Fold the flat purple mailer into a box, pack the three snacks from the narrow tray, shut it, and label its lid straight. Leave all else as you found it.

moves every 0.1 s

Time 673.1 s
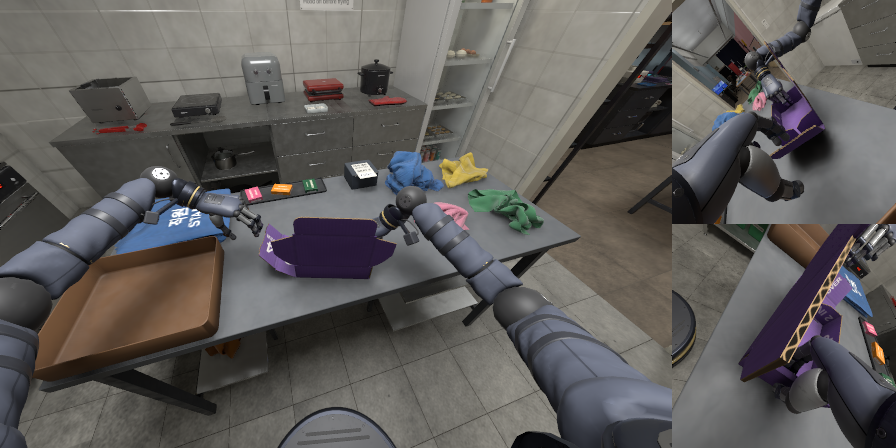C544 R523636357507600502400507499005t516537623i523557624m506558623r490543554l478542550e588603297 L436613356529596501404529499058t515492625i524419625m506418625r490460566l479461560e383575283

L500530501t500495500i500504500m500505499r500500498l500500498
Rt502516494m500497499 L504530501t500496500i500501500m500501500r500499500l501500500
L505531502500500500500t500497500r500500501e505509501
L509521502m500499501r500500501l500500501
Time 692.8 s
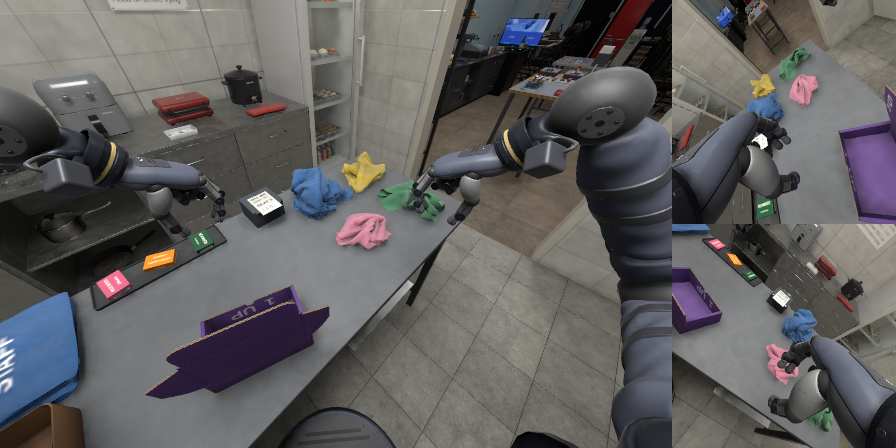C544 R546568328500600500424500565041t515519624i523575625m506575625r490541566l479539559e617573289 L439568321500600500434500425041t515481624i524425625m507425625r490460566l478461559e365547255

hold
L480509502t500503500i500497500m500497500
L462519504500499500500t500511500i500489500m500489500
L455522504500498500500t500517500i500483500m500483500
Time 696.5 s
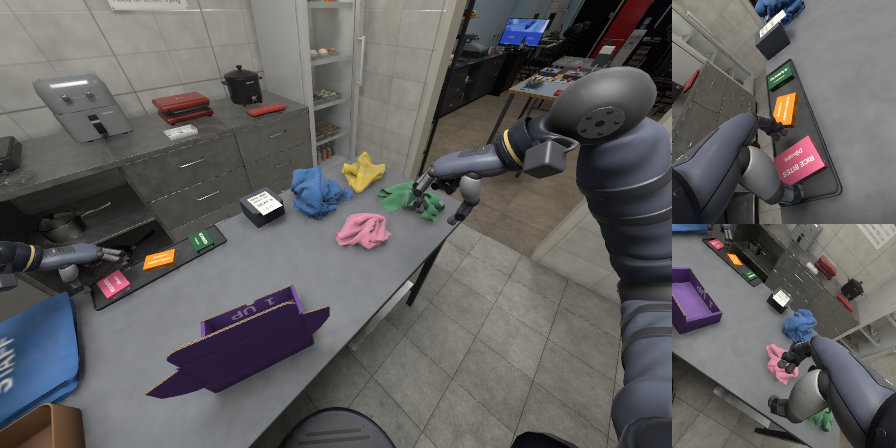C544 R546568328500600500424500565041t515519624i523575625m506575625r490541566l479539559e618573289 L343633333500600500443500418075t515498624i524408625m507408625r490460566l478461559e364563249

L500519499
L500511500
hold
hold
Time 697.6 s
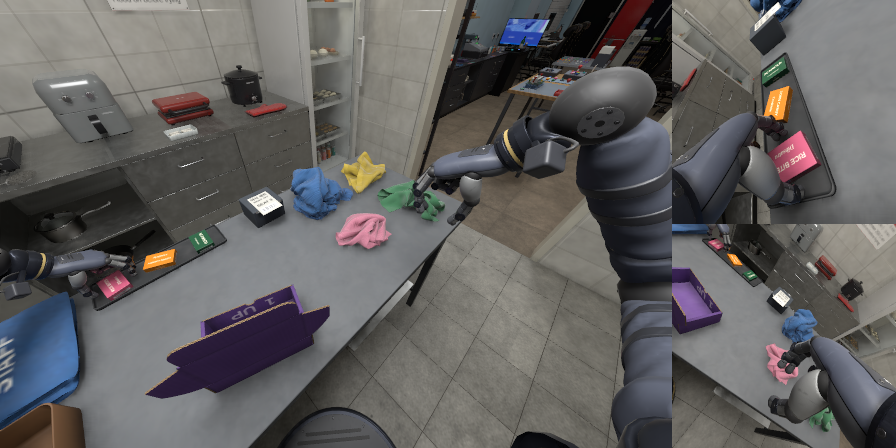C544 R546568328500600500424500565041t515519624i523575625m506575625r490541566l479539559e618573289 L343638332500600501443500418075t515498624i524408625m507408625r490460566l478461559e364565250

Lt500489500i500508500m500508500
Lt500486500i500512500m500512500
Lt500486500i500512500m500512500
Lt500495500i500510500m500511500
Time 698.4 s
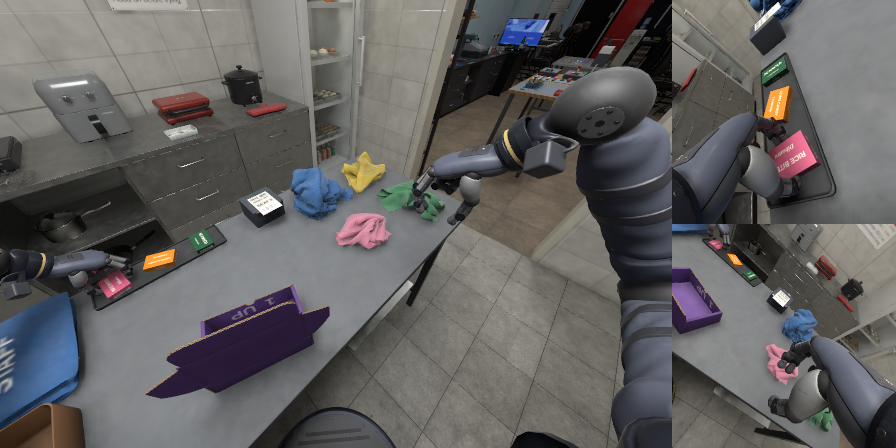C544 R546568328500600500424500565041t515519624i523575625m506575625r490541566l479539559e618573289 L343638332500600501443500418052t515486624i523419626m507419625r490460565l479461558e364565250

Lt501489499i500505499m499504499l501499497
Lt501489499i500508499m500507499r500500497
Lr500500497l501500498
L500501500l500500498
L500502500r500500497l500500498
L500502499
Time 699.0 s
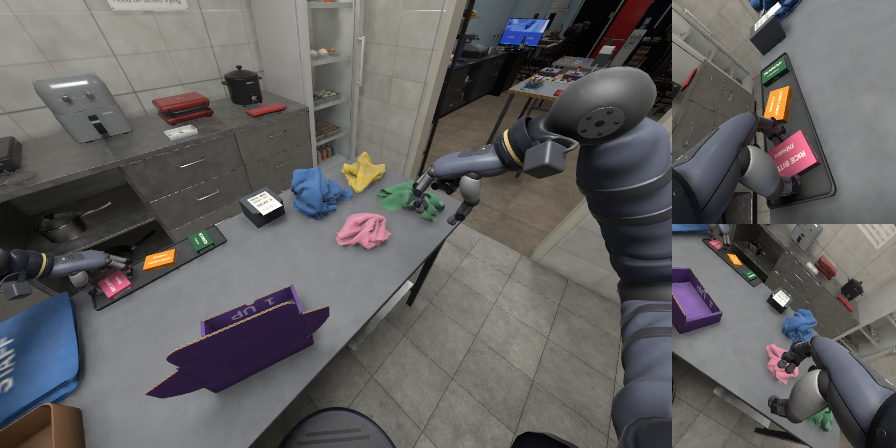C544 R546568328500600500424500565041t515519624i523575625m506575625r490541566l479539559e618573289 L343638333500600501443500418050t515485625i524420625m507420625r490460560l479460554e364565250

Lr500499497l500499498
hold
hold
L500502500r499499498l500499498
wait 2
L500485499r500498499
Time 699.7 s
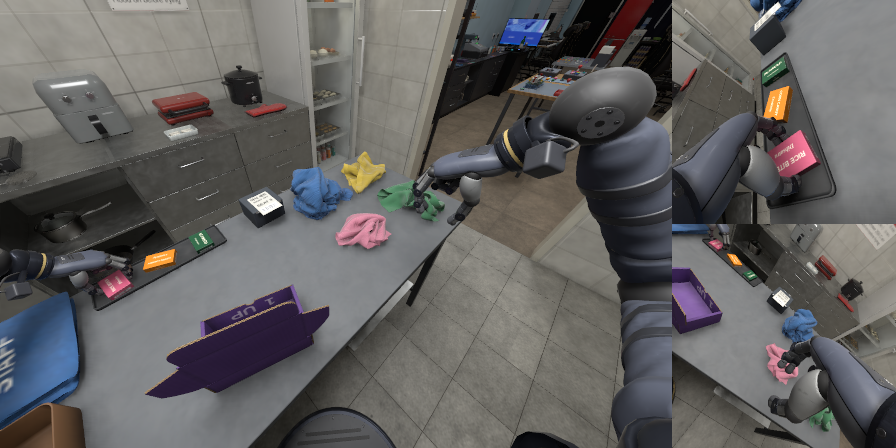C544 R546568328500600500424500565041t515519624i523575625m506575625r490541566l479539559e617573289 L343638333500600501443500418050t515485625i524420625m507420625r490458556l478458551e364565250

L500467499
L501458500
L505457499500501499500
L515461497499503499500
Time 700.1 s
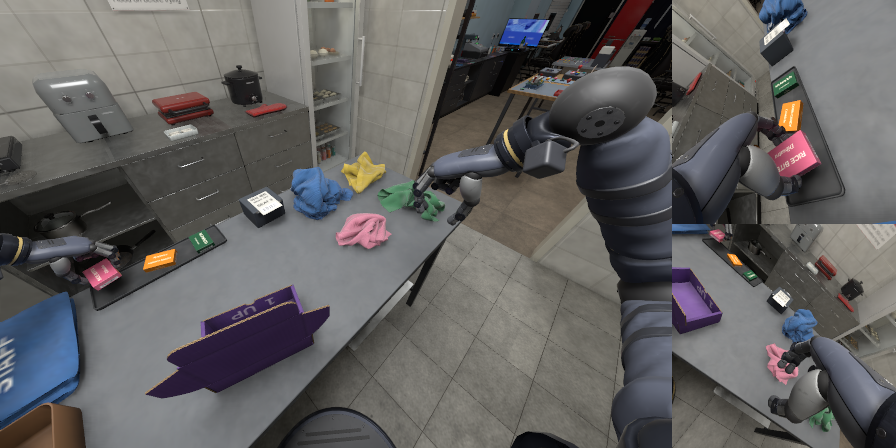C544 R546568328500600500424500565041t515519624i523575625m506575625r490541566l479539559e618573289 L344622332500600501442500419050t515486625i524420625m507420625r490457556l478458551e362560246

L526468495499505499500
L538480491500508499500
L547490489500509498500
L550496489500510498500
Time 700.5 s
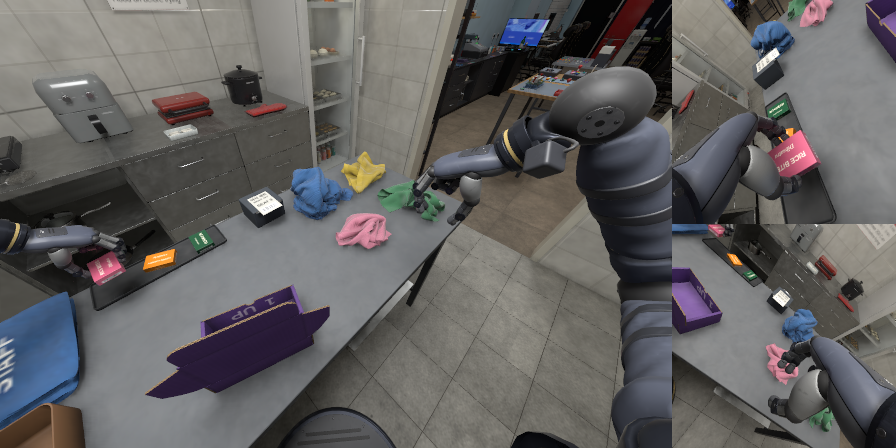C544 R546568328500600500424500565041t515519624i523575625m506575625r490541566l479539559e618573289 L360612329501600500434501425050t515486625i524420625m507420625r490457556l478458551e361556238

L550498489500510498500
L550498489499510498500t500488498
L550498489499510498500
L550498489500510497500
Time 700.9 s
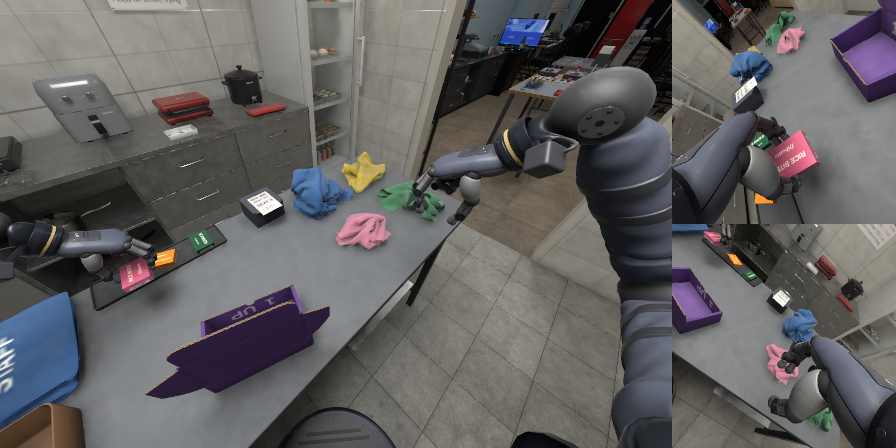C544 R546568328500600500424500565041t515519624i523575625m506575625r490541566l479539559e618573289 L383611324503600499423502436050t515486624i524420625m507420625r490457556l478458551e361555234

L550498489500510497500
L550499489500510498500
L551500489499510498500
L550501489499509498500
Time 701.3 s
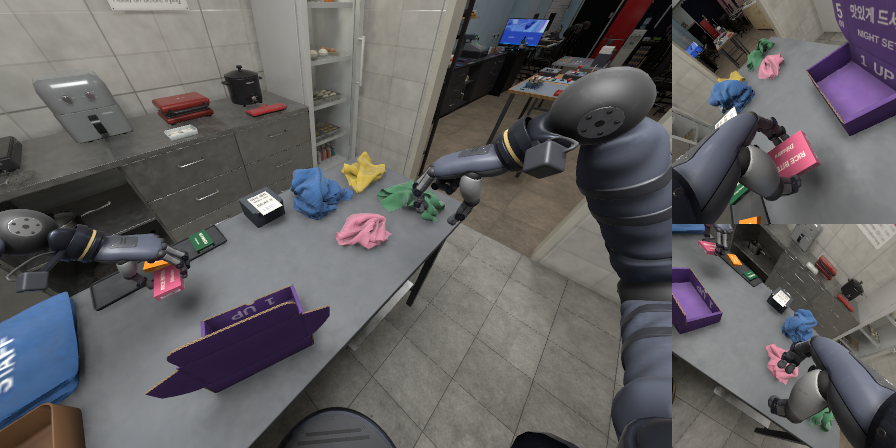C544 R546568328500600500424500565041t515519624i523575625m506575625r490541566l479539559e618573289 L405611319506600498414504449050t515486624i524421625m507420625r490457556l478458551e361556235

L550502489500509498500e500500513
L550503489500510498500e501501516
L550503489500510498500e502503519
L550505489500510498500
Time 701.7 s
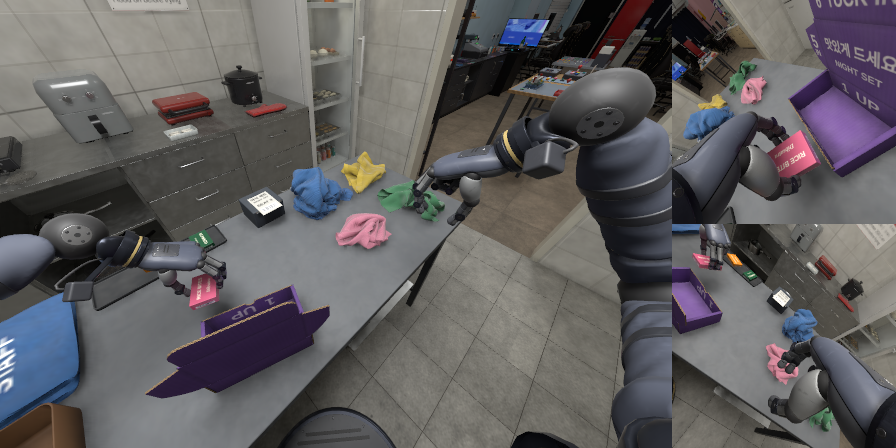C544 R546568328500600500424500565041t515519624i523575625m506575625r490541566l479539559e618573289 L428612314508600496408506462050t515486624i524421625m507420625r490457556l478458551e362557242

L550506489500510498500
L550507489499510498500
L549507489499510498500
L549507489500509498500
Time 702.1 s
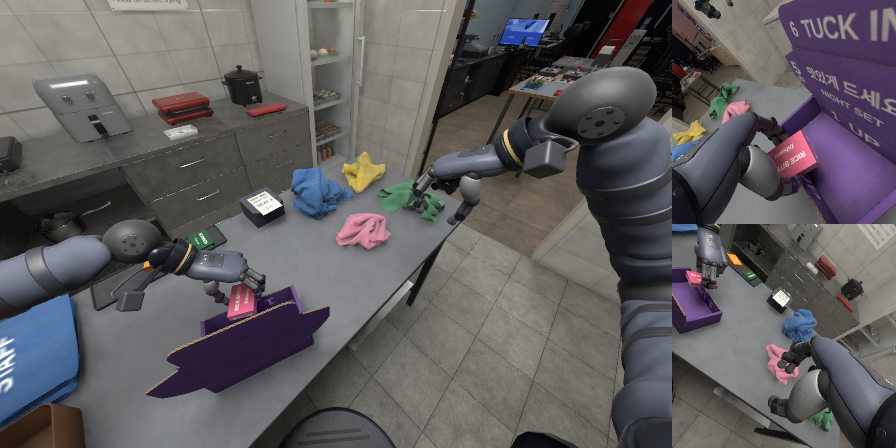C544 R546568328500600500424500565041t515519624i523575625m506575625r490541566l479539559e618573289 L450615309509599494403508477050t515486624i524421625m507420625r490457556l478458551e365561255

L546507490500509498500e513508533
L528504494e509504521
L509500498e502499506
hold
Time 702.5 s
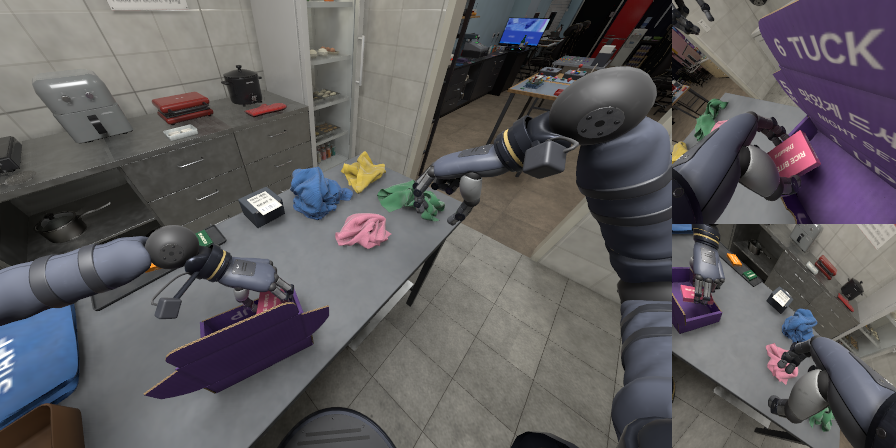C544 R546568328500600500424500565041t515519624i523575625m506575625r490541566l479539559e617573289 L463617306510599493402509485050t515486624i524421625m507420625r490457556l478458551e369563264

hold
hold
hold
L500501501
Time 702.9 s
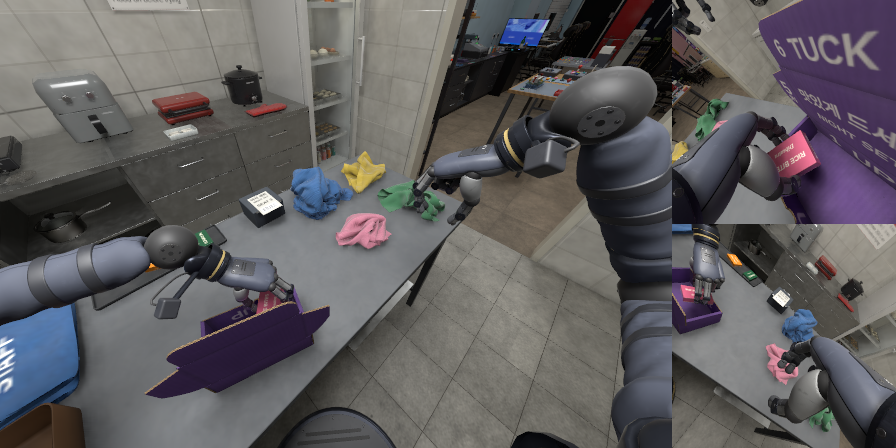C544 R546568328500600500424500565041t515519624i523575625m506575625r490541566l479539559e618573289 L463617306511599493402509485050t515486624i524421625m507420625r490457556l478458551e369562264

L500501501
Lt502488499
hold
hold
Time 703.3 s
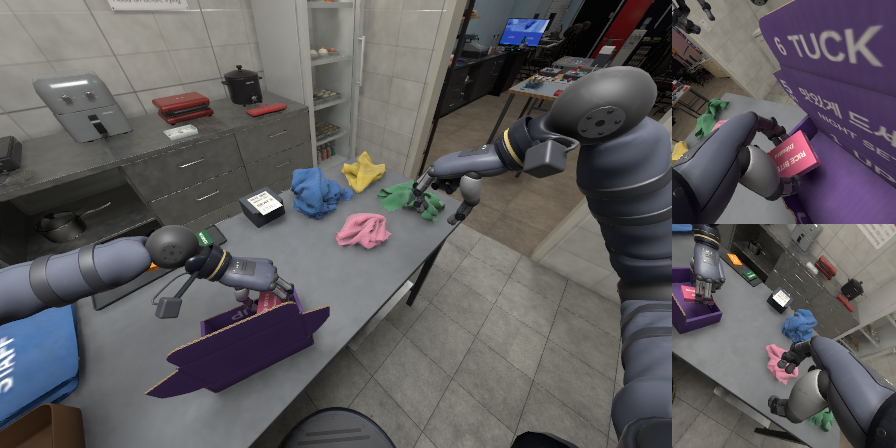C544 R546568328500600500424500565041t515519624i523575625m506575625r490541566l479539559e618573289 L463617307511599493402509485050t515486624i524421625m507420625r490457556l478458551e369563265

L501513497
L502527495
L501533494
L501531495
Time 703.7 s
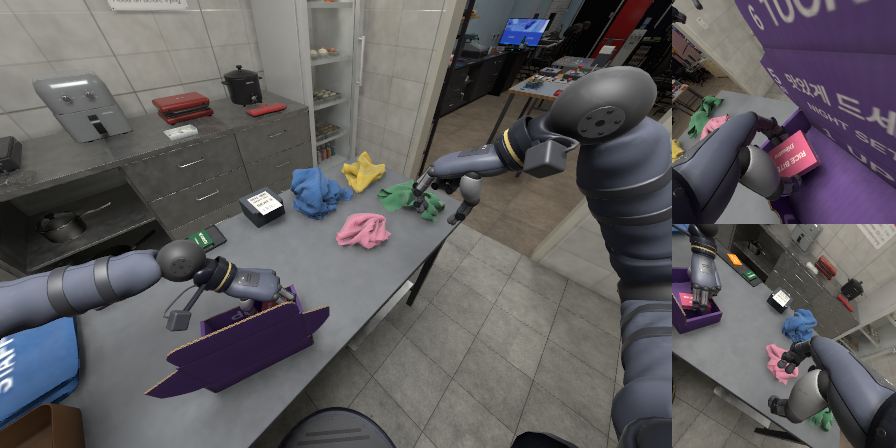C544 R546568328500600500424500565041t515519624i523575625m506575625r490541566l479539559e618573289 L463627305511599493402509485050t516486624i524421625m507421625r490457556l478458551e369566264

L501525497
L501519498501500500500
L500515499
L500513500
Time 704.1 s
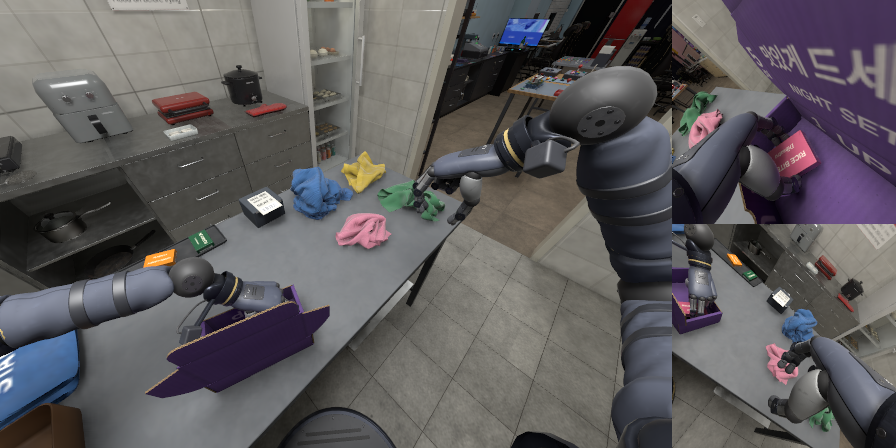C544 R546568328500600500424500565041t515519624i523575625m506575625r490541566l479539559e618573289 L463636304511599494402510485050t516486624i524421625m507421625r490457556l478458551e370570265

L500508500
L500503500
hold
Lt500488498m500505499
L500500500
hold
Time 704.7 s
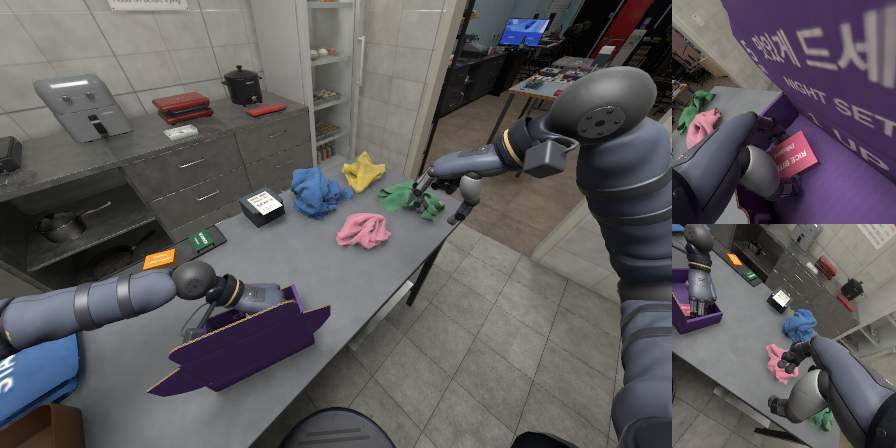C544 R546568328500600500424500565041t515519624i523575625m506575625r490541566l479539559e618573289 L463638304511599494402510485050t516485624i524420625m507420625r490457556l478458551e370571265

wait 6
Lt499489499
Lt500495500i499503500m500502500
Lt500501500i500499500m500499500
Lt500501500i500498500m500498500
Lt500503500i500497500m500497500
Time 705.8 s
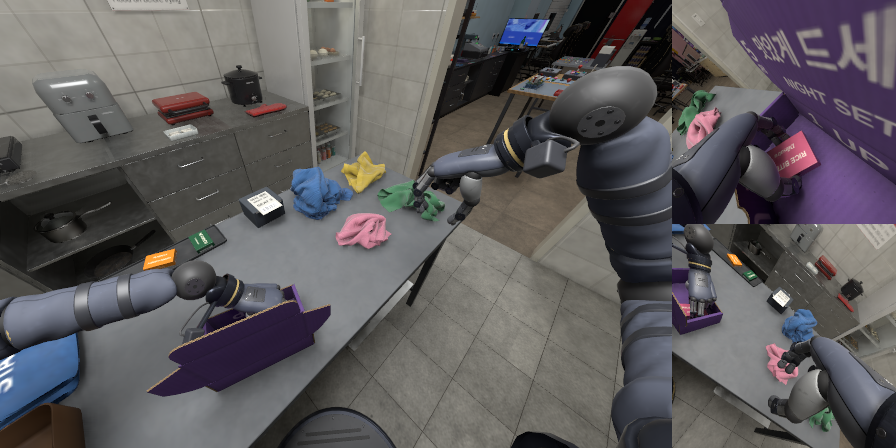C544 R546568328500600500424500565041t515519624i523575625m506575625r490541566l479539559e618573289 L463638304510599494402509485053t515487624i524419625m507419625r490457556l478458551e370571265

Lt500504500i500496500m500496500
Lt500505500i500496500m500495500r500502502l500501502
Lr500501504l500501503
Lt500502500i500499500m499498500r500502507l501502506
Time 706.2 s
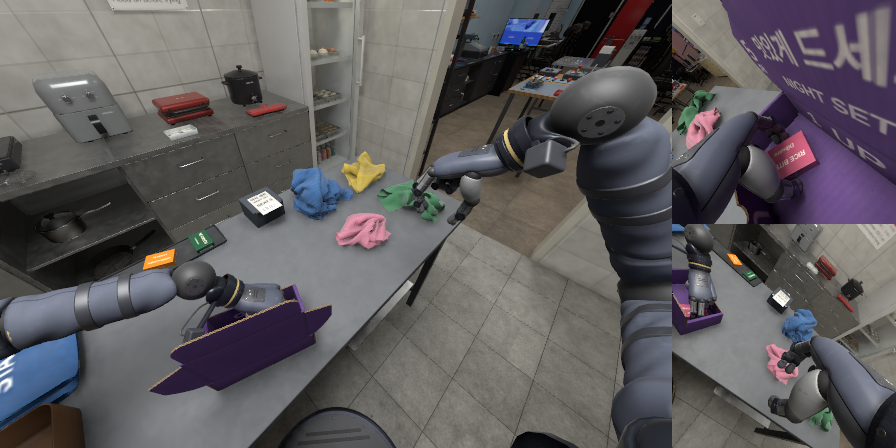C544 R546568328500600500424500565041t515519624i523575625m506575625r490541566l479539559e618573289 L463638304511599494402510485062t515492624i524415625m507414625r490458557l478459552e371571265

Lm499500500l500501504
Lr500500504l500500503
Lr500500502l500500502
Lr500500502
hold
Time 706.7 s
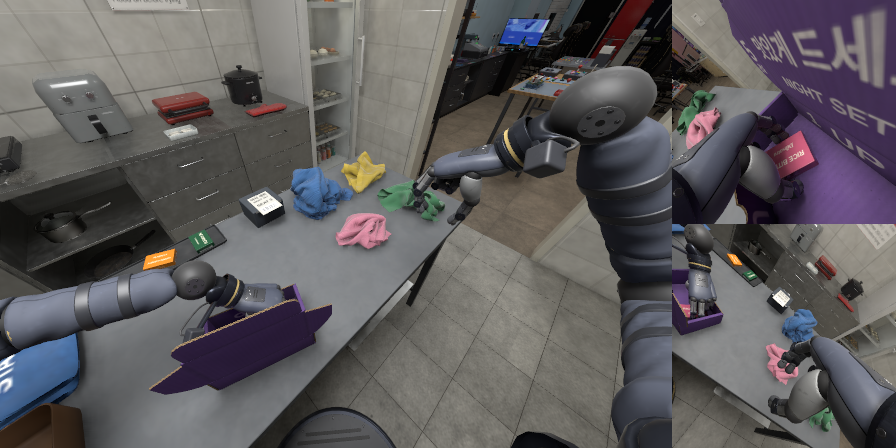C544 R546568328500600500424500565041t515519624i523575625m506575625r490541566l479539559e618573289 L463638304511599494402510485063t515492624i524414625m506414626r490459564l478460558e371571265

Lr500500502l501500501
Lr500501501
Lr500501501
Ll500501501
L500500499
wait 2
L500498500i500499500
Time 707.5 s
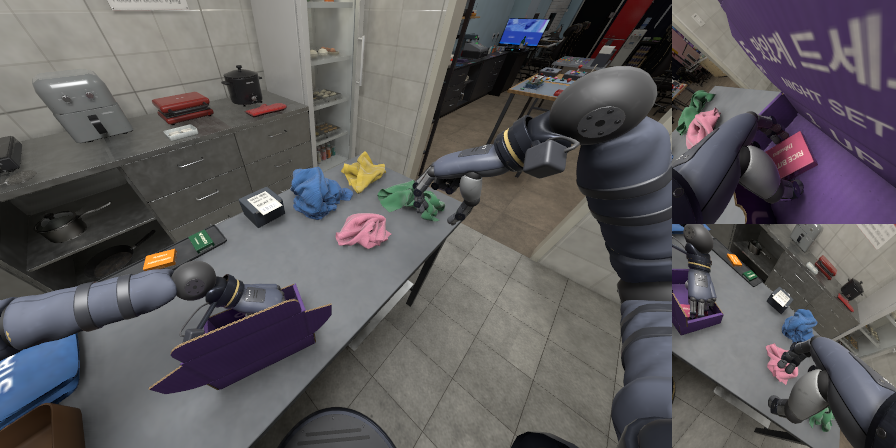C544 R546568328500600500424500565041t515519624i523575625m506575625r490541566l479539559e618573289 L463638304511599494402510485063t515492624i524414625m506414626r490460566l478461559e370571265

L500491500t500506500i500493500m500494500
L499482500
L498472502
L497464505500499500500
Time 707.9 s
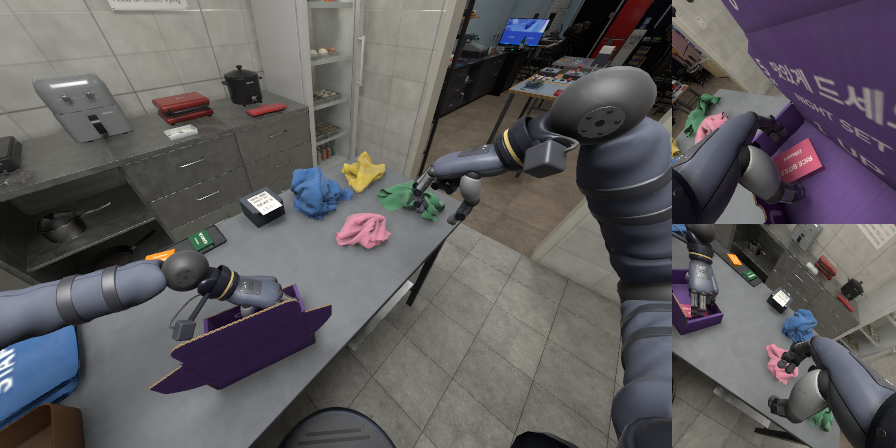C544 R546568328500600500424500565041t515519624i523575625m506575625r490541566l479539559e618573289 L463628305511599494402510485075t515498624i524408625m506408626r490460566l478461559e369568264

L491460508499496500500t500501500m500499500
L483462512499493500500
L473472516500488501500
L466483517500483502500
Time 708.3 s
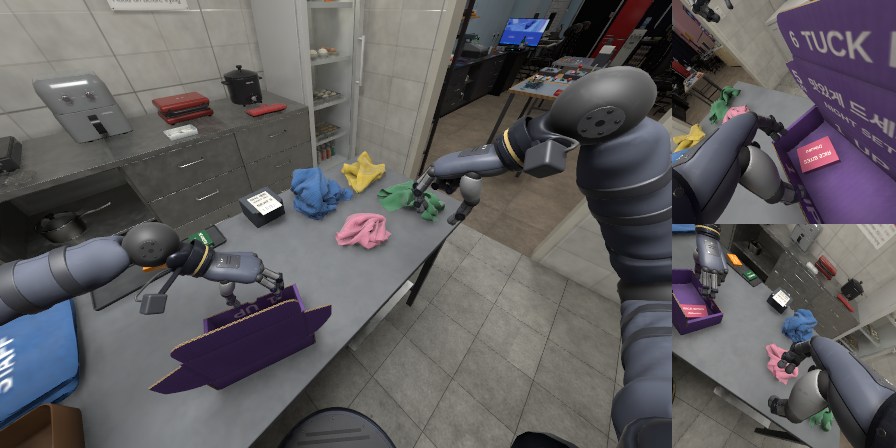C544 R546568328500600500424500565041t515519624i523575625m506575625r490541566l479539559e618573289 L454614310510599495405509470076t515499624i524408625m506408626r490460566l478461559e366562258

L464490517499481501500
L464492517499481501500
L465493517499482502500
L465493517500482502500
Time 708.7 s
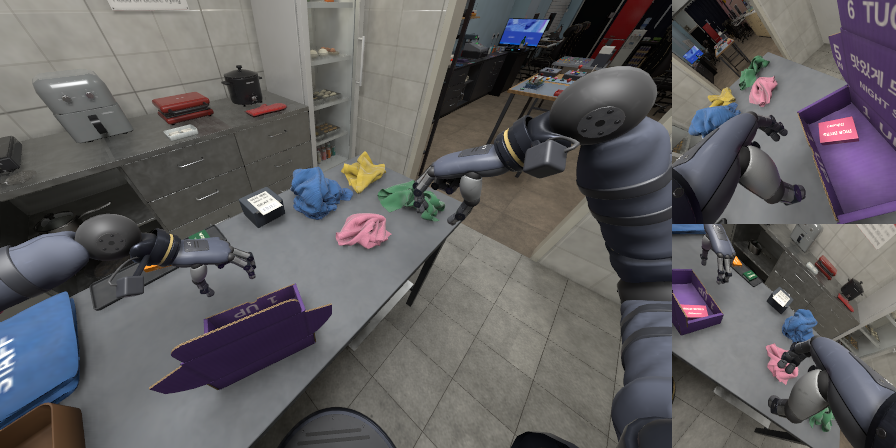C544 R546568328500600500424500565041t515519624i523575625m506575625r490541566l479539559e618573289 L438610318510599497417506444076t515499624i524408625m506408626r490460566l478461559e363558248

L466493516500482502500
L466493516500481501500
L465494517500481501500
L465495517499481502500
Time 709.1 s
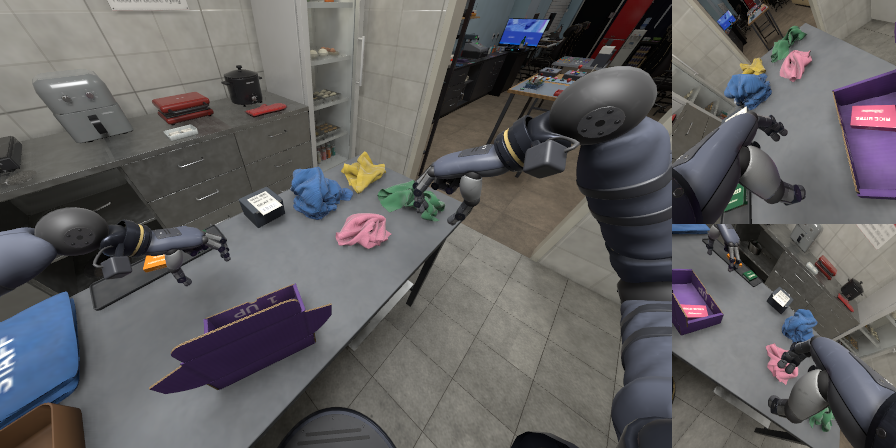C544 R546568328500600500424500565041t515519624i523575625m506575625r490541566l479539559e618573289 L422607325509600499437505423076t515499624i524408625m506408626r490460566l478461559e361556241

L465496516499482502500
L465497517500482502500
L465499517500481502500
L465501517500481502500
